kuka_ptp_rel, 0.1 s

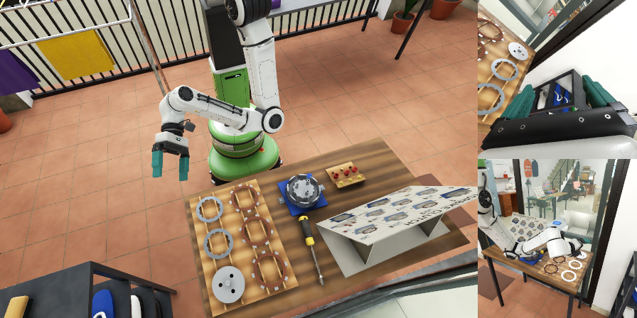R joints -17 26 91 134 33 -95 66, 656 -358 280, 89 -26 -36, 19 -52 83, 94. Torso joints 588. Base. Camera 1072 -222 884, -55 10 -83, 28 96 -7

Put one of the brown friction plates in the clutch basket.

PTP_REL {A1 -2.99, A2 0.81, A3 2.19, A4 0.17, A5 -1.18, A6 -0.38, A7 3.60}
